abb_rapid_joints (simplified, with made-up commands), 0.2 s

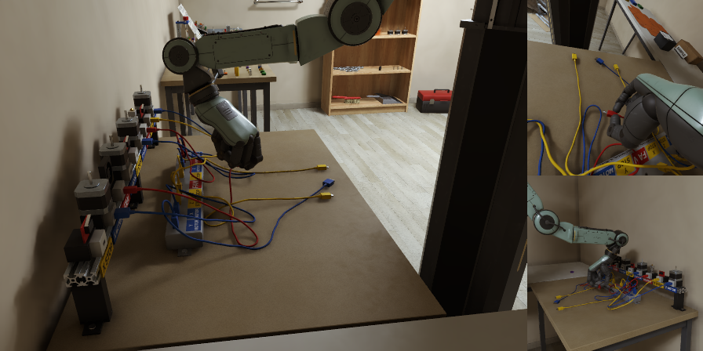R joints 29 28 56 12 -112 -143, 487 -209 48, -3 -17 -99, -48 87 -14, 0, tips 22 44 129, 25 68 132, 8 53 76, -13 51 68. Torso joints 788. Base. Camera 834 571 434, -42 -80 -43, -88 47 -1
MoveAbsJ [28.7,27.7,56.5,11.9,-111.5,-143.3], v10, fine, tool0;
g_MoveTo 0.0;
Set_thumb [21.7,43.6,128.6];
Set_index [25.0,67.9,131.6];
Set_middle [8.4,53.2,76.4];
Set_ring [-13.4,50.8,67.9];
Set_torso [788.3];
Set_base [0.0,0.0,0.0];

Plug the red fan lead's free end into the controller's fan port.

MoveAbsJ [32.4,23.4,68.6,21.4,-109.3,-139.0], v300, fine, tool0;
g_MoveTo 0.4;
Set_thumb [25.8,66.2,115.4];
Set_index [29.0,46.0,116.7];
Set_middle [8.4,53.3,76.3];
Set_ring [-13.4,50.8,67.8];
Set_base [0.1,0.0,0.0];
